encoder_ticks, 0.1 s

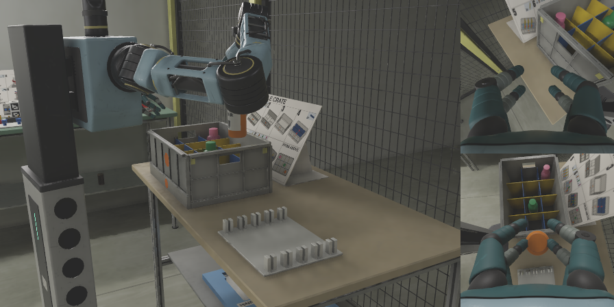R joints 62 75 -37 128 115 -78 70, 387 -160 376, 18 61 -77, 96 -27 1, 29, tips 19 -22 131, 19 23 131, -19 23 130, -19 -22 130. L joints 79 108 -97 107 -41 45 -165, 422 419 204, 54 -54 -64, -70 -71 0, 40, tips 19 28 131, 19 -28 131, -19 -28 131, -19 28 131. Torso joints 692. Base. Camera -385 -1209 525, 56 78 -27, 81 -59 -2
2757,2900,1630,3510,3355,1165,2844,29,19,-22,131,19,23,131,-19,23,130,-19,-22,130,2946,3276,939,3266,1581,2556,175,40,19,28,131,19,-28,131,-19,-28,131,-19,28,131,692,0,0,2048

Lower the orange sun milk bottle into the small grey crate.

2788,2775,1597,3554,3340,1141,2875,30,19,-22,131,19,23,131,-19,11,126,-19,-10,126,2947,3276,938,3266,1582,2556,174,40,19,29,130,19,-28,131,-19,-28,130,-19,28,131,692,0,0,2048
